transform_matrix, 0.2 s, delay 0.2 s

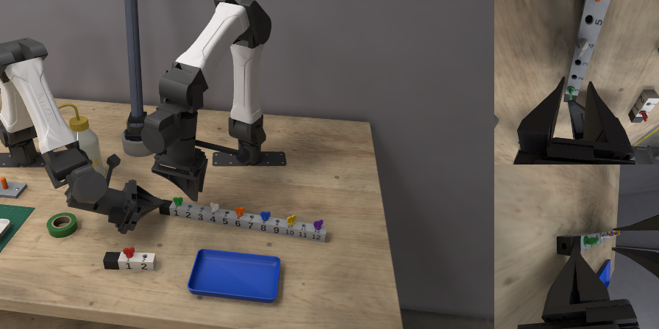R 280 88 32, -17 88 -45, -8 44 89, 0. L 295 177 69, -2 -12 -99, 97 -25 1, 33. Camera 1117 256 710, -82 3 -57, 3 100 1
right matrix: -0.982 -0.076 -0.171 0.280 -0.187 0.442 0.877 0.088 0.010 0.894 -0.449 0.032; gripper: 0.000
left matrix: 0.246 0.969 -0.016 0.295 0.962 -0.247 -0.121 0.177 -0.121 0.014 -0.993 0.069; gripper: 0.033

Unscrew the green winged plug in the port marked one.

right matrix: -0.982 -0.076 -0.171 0.281 -0.187 0.442 0.877 0.088 0.009 0.894 -0.449 0.032
left matrix: 0.054 0.999 -0.003 0.284 0.969 -0.053 -0.241 0.139 -0.241 0.010 -0.970 0.056
